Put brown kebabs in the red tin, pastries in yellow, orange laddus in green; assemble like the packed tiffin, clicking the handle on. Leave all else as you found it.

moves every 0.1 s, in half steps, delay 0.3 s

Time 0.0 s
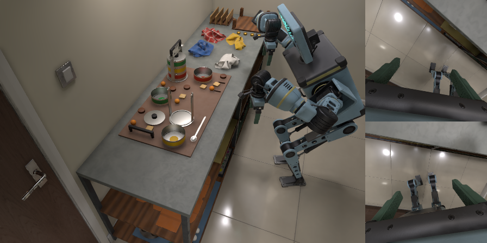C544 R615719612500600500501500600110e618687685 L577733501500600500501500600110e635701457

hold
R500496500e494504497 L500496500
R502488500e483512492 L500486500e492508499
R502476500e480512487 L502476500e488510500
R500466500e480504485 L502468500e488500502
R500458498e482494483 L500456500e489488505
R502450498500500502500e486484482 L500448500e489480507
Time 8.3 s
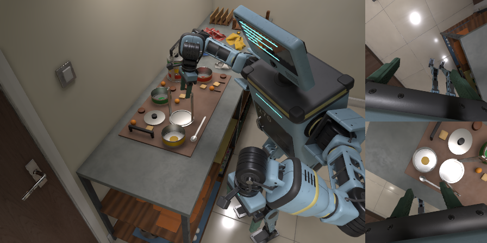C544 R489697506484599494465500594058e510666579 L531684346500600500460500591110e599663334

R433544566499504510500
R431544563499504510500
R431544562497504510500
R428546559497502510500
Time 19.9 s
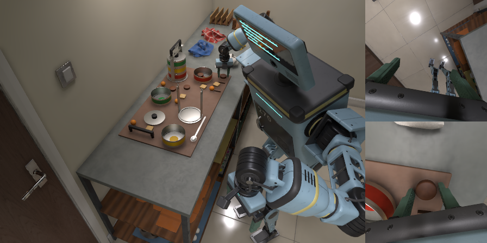C544 R557767641500600500600500499052e599660604 L531684346500600500460500591110e599663334

R500500500500500500497
hold
R500500500500500500497
hold
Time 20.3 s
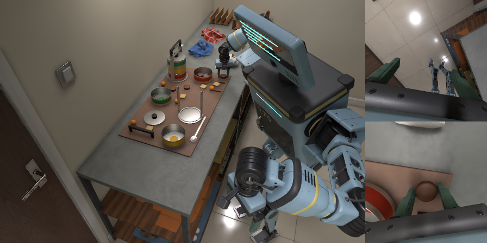C544 R557768641500600500600500499049e599661605 L531684346500600500460500591110e599663334

R500500500500500500497
hold
hold
hold
R500474500500504500500
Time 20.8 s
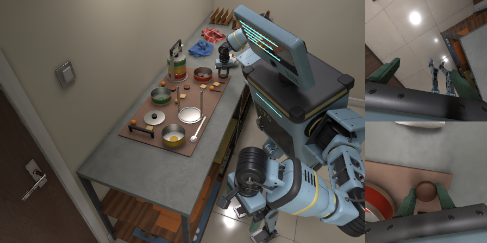C544 R557768641500600500600500499042e599661605 L531684346500600500460500591110e599663334

R496446499500508500500
R484428498500516500500
R469424494500522500500
R451438489500526500500
R433456485500526500500e467478502
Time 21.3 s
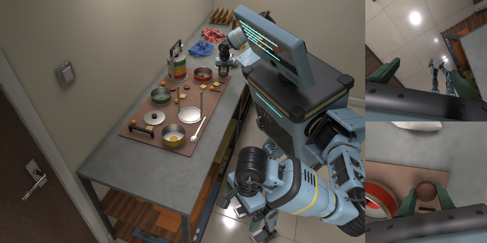C544 R556762641500600500600500496042e600657603 L531684346500600500460500591110e599663334

R418474483500526500500
R406488481500528500500
R402502481500530500500
R404510481500528500500
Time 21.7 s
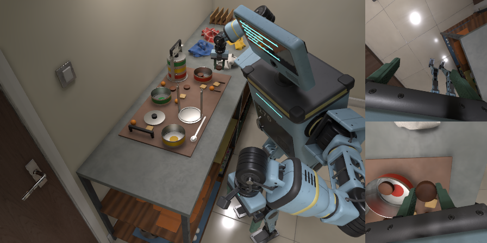C544 R546748639500600500597500477042e595649602 L531684346500600500460500591110e599663334

R421518484500524502500
R445524489500520502500
R471518494
hold
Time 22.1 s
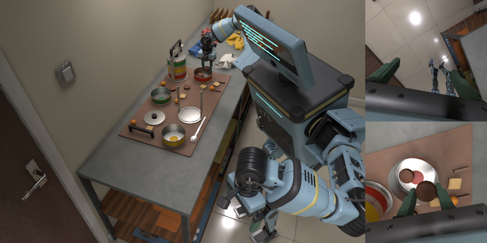C544 R525748635501600500590499457042e580649605 L531685346500600500460500591110e599663334

hold
hold
hold
hold
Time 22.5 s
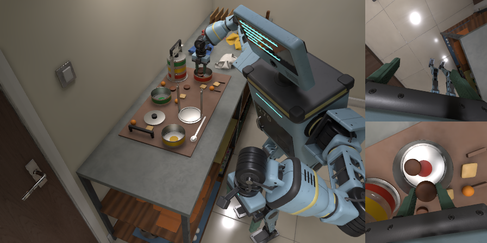C544 R517751633500600500586500449042e573652606 L531684346500600500460500591110e599663334

R500520500
R500542500
R498552500
R500552500
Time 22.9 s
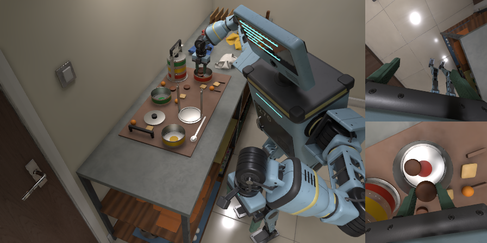C544 R517752633500600500586500449042e573652606 L531684346500600500460500591110e599663334

R500542498e487524506
R500530498e491520505
R500518500
R500510500500502500509
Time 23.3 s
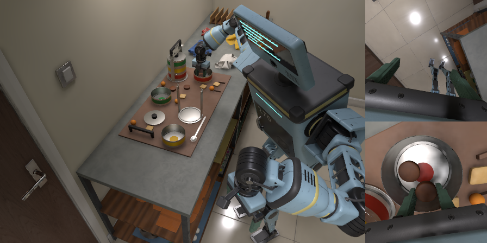C544 R517763633500600500586500449042e569657607 L531684346500600500460500591110e599663334

hold
hold
hold
hold
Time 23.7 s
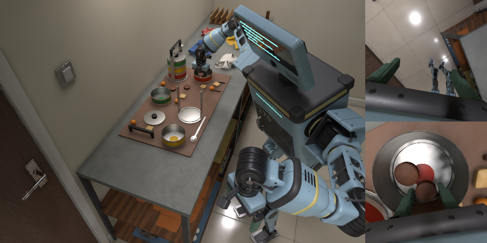C544 R517767633500600500586500448051e567660608 L531684346500600500460500591110e599663334

hold
R500476500
R500450500
R502438500
R497438494
R481454475
R463476457500500500507
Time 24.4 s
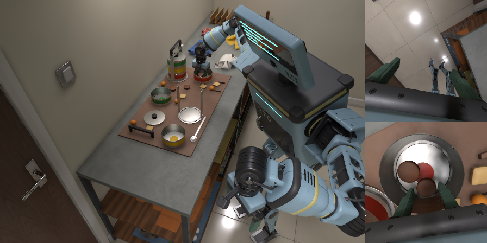C544 R517761633500600500586500448051e569657607 L531684346500600500460500591110e599663334

R448490439
R439496429e466506499
R430500432e460514501
R423500441e449528503
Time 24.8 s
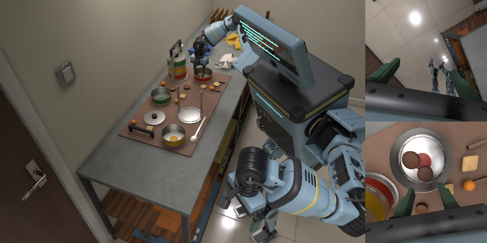C544 R513751628500600500586500448055e571651605 L531684346500600500460500591110e599663334

R415500458
R407502473
R403502485
R406504492
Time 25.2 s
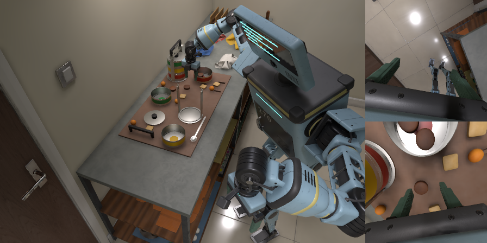C544 R498750613500600500586500449058e562654605 L531684346500600500460500591110e599663334

R422508496
R442512498
R468508500
R490504501
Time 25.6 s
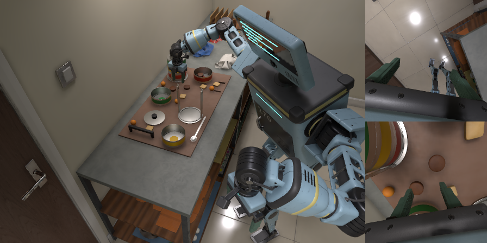C544 R477751609500600500586500449058e547666605 L531684346500600500460500591110e599663334

hold
hold
R502522500
R502544502
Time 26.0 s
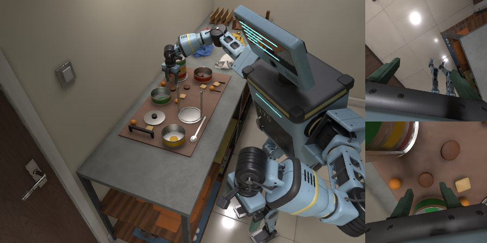C544 R469752609500600500586500449058e541673604 L531684346500600500460500591110e599663334

R500552502
R500550502500500500497
R500542498
R500530500
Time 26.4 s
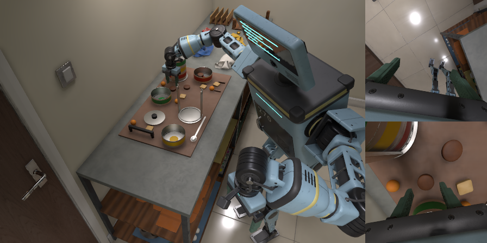C544 R469757609500600500586500449058e540675603 L531685346500600500460500591110e599663334

R500518500502500500497
R500510500
R500504500500500500497
hold
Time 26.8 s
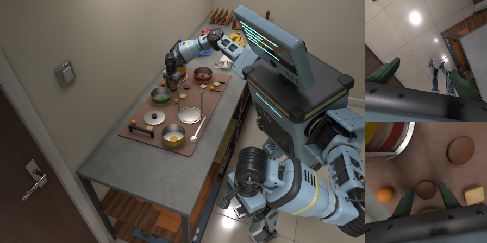C544 R469766609500600500586500449055e538679602 L531684346500600500460500591110e599663334

hold
R500500500500500500497
hold
R500500500500500500497
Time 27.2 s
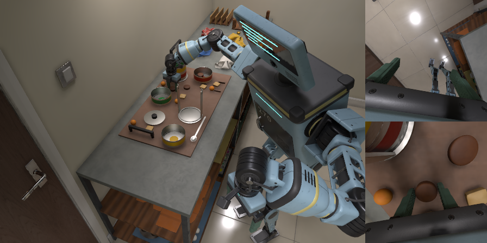C544 R469768610500600500586500449049e537679602 L531684346500600500460500591110e599663334

hold
R500500500500500500497
hold
hold
